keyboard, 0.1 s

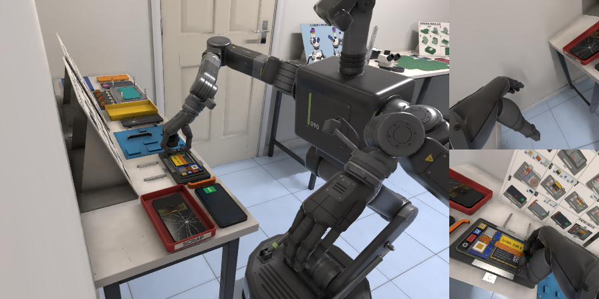R -124 517 882, 7 98 -16, -91 0 -42, 6, tips 18 31 106, 18 62 108, 6 43 74, -10 41 66, -21 39 60. L 179 402 403, 0 100 0, 86 0 52, 96, tips 15 12 123, 21 -106 124, 4 -106 125, -13 -107 122, -28 -104 102. Base. Camera 1341, 3 49 87, 100 -6 0

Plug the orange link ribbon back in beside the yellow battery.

R> d3 f1 s7 i1 j1 x6 index 0 -2 0
